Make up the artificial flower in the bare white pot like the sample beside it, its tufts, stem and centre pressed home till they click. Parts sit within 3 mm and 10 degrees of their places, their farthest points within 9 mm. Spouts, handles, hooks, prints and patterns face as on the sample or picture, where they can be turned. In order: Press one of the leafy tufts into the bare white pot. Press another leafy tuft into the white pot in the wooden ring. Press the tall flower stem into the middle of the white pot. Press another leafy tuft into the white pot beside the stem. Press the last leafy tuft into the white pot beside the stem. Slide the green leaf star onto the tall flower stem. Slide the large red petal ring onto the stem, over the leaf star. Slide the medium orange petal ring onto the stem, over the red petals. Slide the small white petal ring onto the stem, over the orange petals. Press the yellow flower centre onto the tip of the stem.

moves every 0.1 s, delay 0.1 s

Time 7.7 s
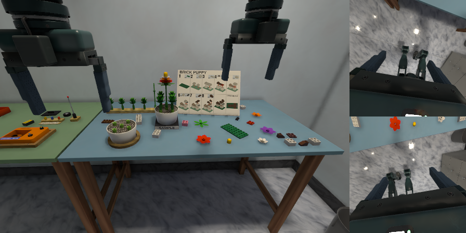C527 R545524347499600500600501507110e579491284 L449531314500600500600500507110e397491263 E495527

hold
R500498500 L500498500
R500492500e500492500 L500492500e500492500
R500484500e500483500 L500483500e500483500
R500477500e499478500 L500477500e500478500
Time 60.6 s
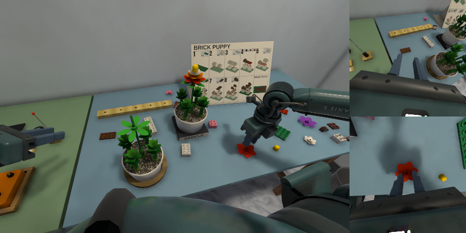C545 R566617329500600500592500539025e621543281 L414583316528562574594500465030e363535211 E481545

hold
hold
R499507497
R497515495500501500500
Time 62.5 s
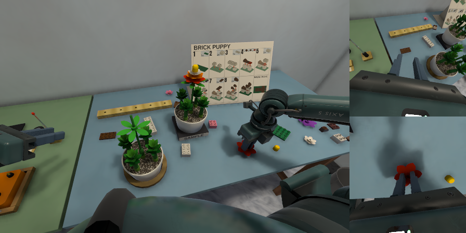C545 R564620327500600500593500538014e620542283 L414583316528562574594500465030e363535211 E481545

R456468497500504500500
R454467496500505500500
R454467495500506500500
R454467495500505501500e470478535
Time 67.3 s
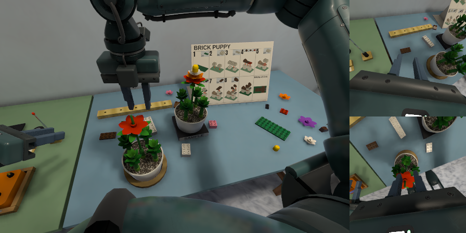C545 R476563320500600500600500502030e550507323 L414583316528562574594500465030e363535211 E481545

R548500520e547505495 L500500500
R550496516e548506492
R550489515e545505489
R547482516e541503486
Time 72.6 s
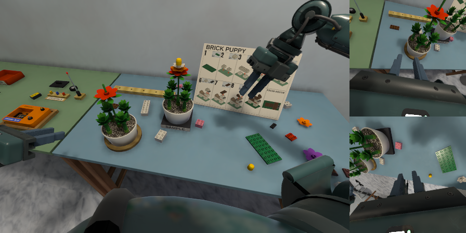C545 R556574344463593497593536497023e618537288 L414583316528562574594500465030e363535211 E481545

R548522505497505501500
R549521505497506499500
R550520504497507497500
R552518503497507494500
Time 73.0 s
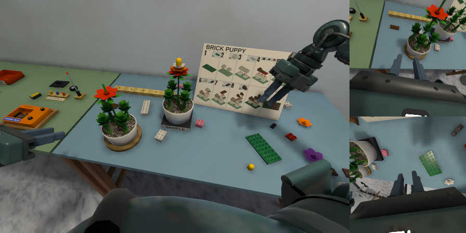C545 R576583346462592495592538488023e622541279 L414583316528562574594500465030e363535211 E481545

R553517503496508492500
R554516502495509490500
R554515502495509488500
R554515504496510487500
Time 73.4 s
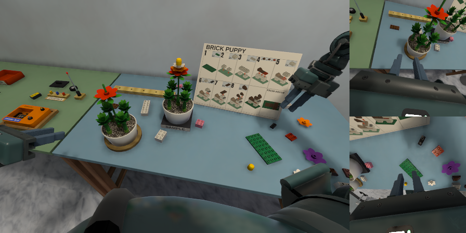C545 R599590347472596493593525474023e623542276 L414583316528562574594500465030e363535211 E481545

R553517506497510487500
R552519508497510488500
R550521511498511489500
R547524515500511490500
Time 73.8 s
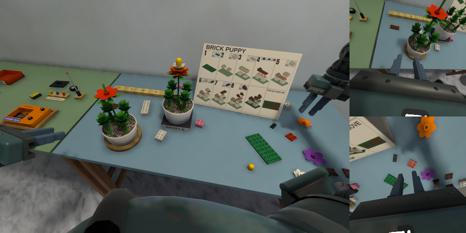C545 R622598349488599491591508459023e622541279 L414583316528562574594500465030e363535211 E481545

R544527519502511491500
R539529523504511493500e486498529 Le501500500
R533530526505510494500e483501534
R523525525506508496500e482505531
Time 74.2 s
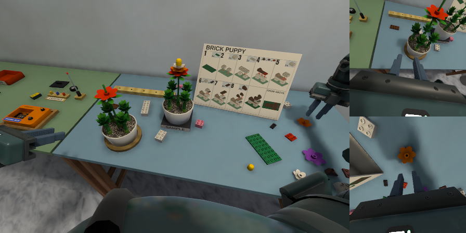C545 R640610357497600495583499445023e618542289 L414583316528562574594500465030e363535211 E481545

R514520520505505498500e483507523
R506510512503503499500
R502503505
R500501501501500499500
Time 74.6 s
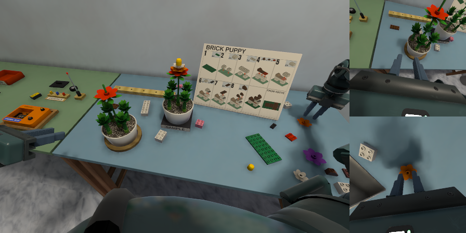C545 R645617363500600499579500439023e611544299 L414583316528562574594500465030e363535211 E481545

hold
hold
R497507498500501501500
R495515496500502501500
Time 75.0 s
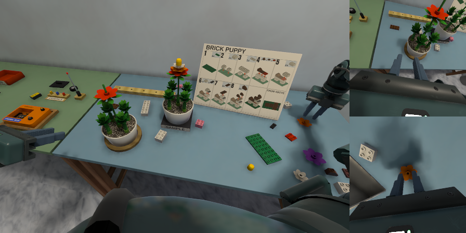C545 R645617363500600500579500439023e611544299 L414583316528562574594500465030e363535211 E481545

R496519496
R498518498
R498511500
R499503500500500500477
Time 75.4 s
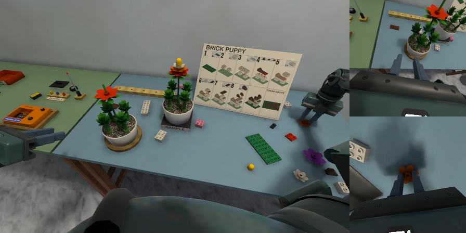C545 R644625362500600500578500438023e612546299 L414583316528562574594500465030e363535211 E481545

hold
R500500500500499500500
hold
hold
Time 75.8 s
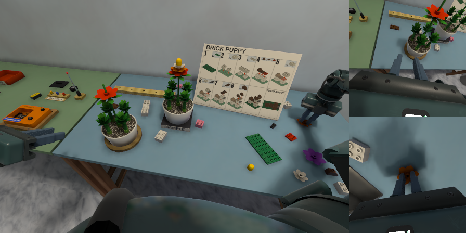C545 R644625362500600500579500438015e611546299 L414583316528562574594500465030e363535211 E481545

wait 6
R497491498
R493481495500501500500
R485478486500502500500
R475480479500503500500
